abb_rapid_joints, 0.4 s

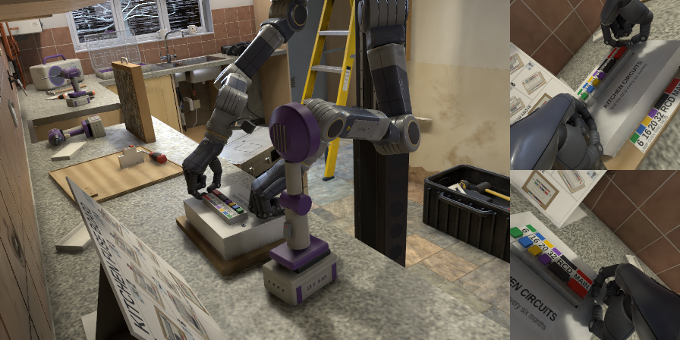R joints -13 57 -65 55 19 -67 58, 568 129 976, 0 0 -100, 99 16 0, 1, tips 12 35 105, 24 58 107, 6 45 72, -10 41 64, -22 40 57. L joints 58 23 -40 91 36 -77 -34, 498 322 971, 0 -1 -100, -94 33 -1, 0, tips 18 -40 104, 19 -53 104, 7 -44 70, -10 -41 62, -21 -40 56. Torso joints 728. Base. Camera 869 1016 1402, -41 -83 -37, -87 48 -10
T_ROB_R: MoveAbsJ [-12.8,56.8,-64.7,55.1,18.5,-67.1,58.1], vmax, fine, tool0;
T_ROB_R: g_MoveTo 1.2;
T_ROB_R: Set_thumb [12.4,35.4,104.5];
T_ROB_R: Set_index [23.8,58.2,107.0];
T_ROB_R: Set_middle [6.1,44.9,71.8];
T_ROB_R: Set_ring [-9.8,41.1,64.0];
T_ROB_R: Set_little [-21.8,40.4,57.4];
T_ROB_L: MoveAbsJ [58.0,22.8,-39.7,90.7,36.2,-76.9,-33.9], vmax, fine, tool0;
T_ROB_L: g_MoveTo 0.0;
T_ROB_L: Set_thumb [17.7,-40.4,103.9];
T_ROB_L: Set_index [19.4,-53.1,104.4];
T_ROB_L: Set_middle [6.7,-43.6,69.6];
T_ROB_L: Set_ring [-9.9,-41.3,61.7];
T_ROB_L: Set_little [-21.0,-40.2,55.9];
Set_torso [728.4];
Set_base [0.0,0.0,0.0];

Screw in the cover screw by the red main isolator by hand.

T_ROB_R: MoveAbsJ [-13.0,56.9,-64.6,54.8,18.6,-67.1,58.1], vmax, fine, tool0;
T_ROB_R: g_MoveTo 0.2;
T_ROB_R: Set_thumb [8.8,37.4,104.6];
T_ROB_R: Set_index [26.5,54.7,107.1];
T_ROB_R: Set_middle [6.1,44.8,71.0];
T_ROB_R: Set_ring [-9.9,41.1,63.7];
T_ROB_R: Set_little [-21.5,40.4,56.9];
T_ROB_L: MoveAbsJ [58.1,22.5,-39.9,89.8,35.9,-76.5,-34.5], vmax, fine, tool0;
T_ROB_L: Set_thumb [17.7,-38.9,105.8];
T_ROB_L: Set_index [18.4,-55.0,107.2];
T_ROB_L: Set_middle [6.6,-43.6,69.0];
T_ROB_L: Set_ring [-10.0,-41.3,61.2];
T_ROB_L: Set_little [-20.6,-40.4,55.5];
Set_base [0.1,-0.2,0.0];
